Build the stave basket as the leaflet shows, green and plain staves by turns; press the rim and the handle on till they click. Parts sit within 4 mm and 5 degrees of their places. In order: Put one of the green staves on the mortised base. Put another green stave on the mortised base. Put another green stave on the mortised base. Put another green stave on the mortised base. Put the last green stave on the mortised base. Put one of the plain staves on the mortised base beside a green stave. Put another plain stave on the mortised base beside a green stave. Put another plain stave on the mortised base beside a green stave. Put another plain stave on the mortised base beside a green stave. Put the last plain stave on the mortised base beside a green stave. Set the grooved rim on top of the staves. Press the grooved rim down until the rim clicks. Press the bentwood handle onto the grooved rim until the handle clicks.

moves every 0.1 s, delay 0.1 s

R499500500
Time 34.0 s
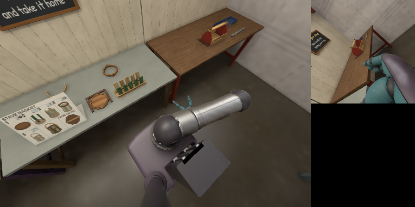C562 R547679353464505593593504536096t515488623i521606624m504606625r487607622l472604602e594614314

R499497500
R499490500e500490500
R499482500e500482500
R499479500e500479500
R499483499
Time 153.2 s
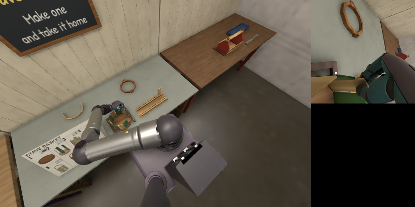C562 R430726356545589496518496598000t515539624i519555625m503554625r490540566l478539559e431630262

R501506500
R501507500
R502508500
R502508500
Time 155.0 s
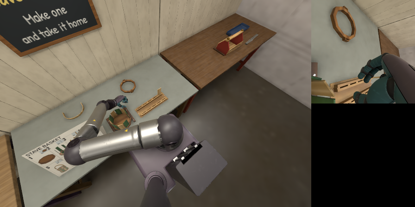C562 R441714364546589501505496600027t515526624i522568626m505568625r490540566l478539559e429619263

R554499533499485499500
R554499532500485500500
R554499532500485500500
R554499532500485500500
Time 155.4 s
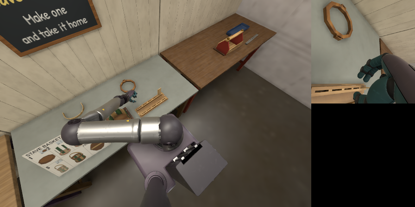C562 R460714376546588509486498599028t515525624i523568626m506568625r490540566l478539559e427610281

R553499533500485500500
R553499533500486500500
R553500533500486500500
R553500532499485500500e538496571
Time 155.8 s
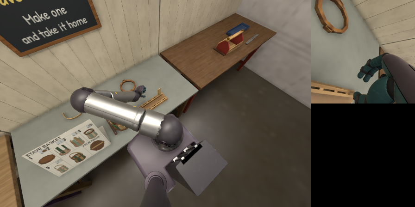C562 R479714388544588517468498595028t515525624i523568626m506568625r490540566l478539559e433600310

R554500532499485500500e542500566
R555499532499485500500e545502561
R553501532500486500500e546505555
R545511527500487500500
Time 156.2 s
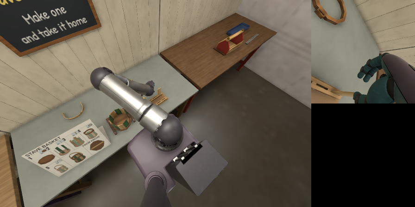C562 R497714400541588524451499587028t515525624i523568626m506568625r490540566l478539559e447598334

R534522520500490500500
R520531511500493500500
R509533504
R502529500
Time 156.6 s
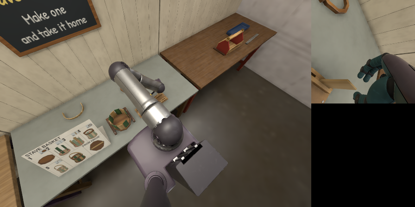C562 R510720409538588529440500580028t515525624i523568626m506568625r490540566l478539559e460606348

R501521499
R500512499
hold
hold
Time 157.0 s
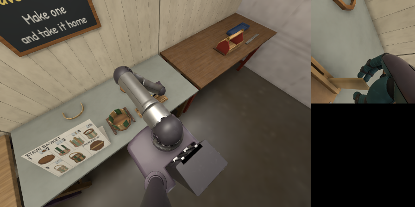C562 R511729409538588529439500579028t515525624i523568626m506568625r490540566l478539559e461614349

hold
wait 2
Rt501513500i498491500m498490501
hold
Rt501511500i498491500m498489500
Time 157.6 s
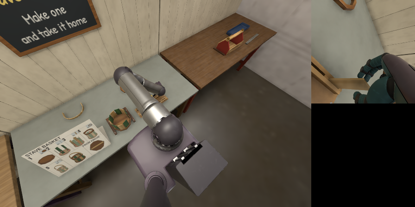C562 R511729409538588529439500579023t515528624i523567626m506566625r490540566l478539559e461614349

Ri499492499m500493499
hold
Ri500497500
Rt499502500m500498499
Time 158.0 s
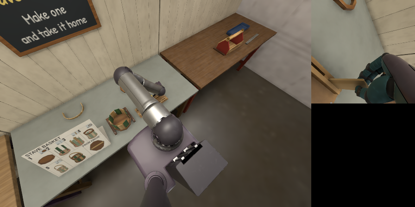C562 R511729409538588529439500579002t516538624i521555625m504555625r490540566l478539559e461614349

Rt499503500i500498500m499497499
Rt498505499i500497499
Rt499506499i500496499
hold
Rt499507498i499496499m501497499
Rt499507497m502497499
R501498499t499508496i499496498
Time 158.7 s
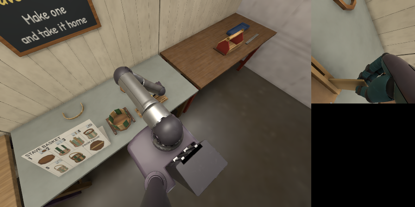C562 R511729409538588529439500579000t515539625i521554626m504554626r490540566l478539559e461614349

R501489499
R501477499
R498464496500497500500
R493459490500493501500e494466493
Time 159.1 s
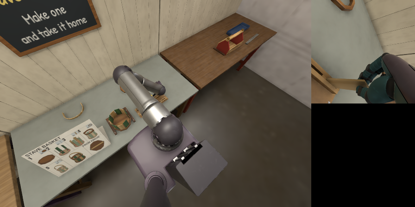C562 R511726409538588529439500579000t514539624i520554625m505554626r490540566l478539559e461611349

R482469476500488501500
R471484462500484501500
R463496452500482501500
R461500449501482501500e474505475
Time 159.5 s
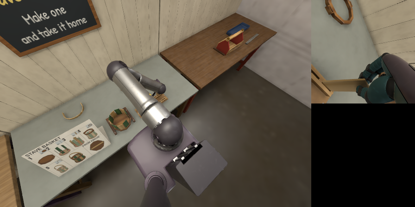C562 R503715400532588535427499569000t514539624i520554625m505554626r490540566l478539559e455602343

R461501450501483501500e474507473
R462501450500483501500e476505473
R461500450500482501500e476503471
R462500450500482501500
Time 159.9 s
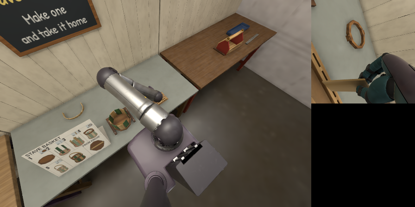C562 R490715384524588541416498554000t514539624i520554625m505554626r490540566l478539559e448603335

R461500450500482502500
R462500451500482502500
R462500451500482502500
R462501451500482501500e481502463
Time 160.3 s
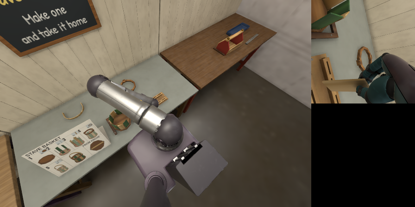C562 R475715367513588546406496533000t514539624i520554625m505554626r490540566l478539559e440604325

R462501451501482501500
R462501451501482501500
R464505453500483502500
R467511459500485502500
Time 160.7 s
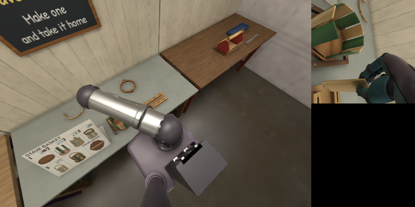C562 R459716347500588548401495509000t514539624i520554625m505554626r490540566l478539559e432604308

R479519473500490501500
R491523486500494501500
R499518496
hold
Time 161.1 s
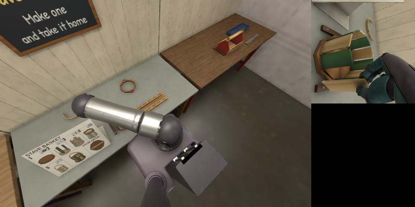C562 R451721338493588548400494497000t514539624i520554625m505554626r490540566l478539559e430608304

hold
hold
R497501500501498501500
R492502501501497503500
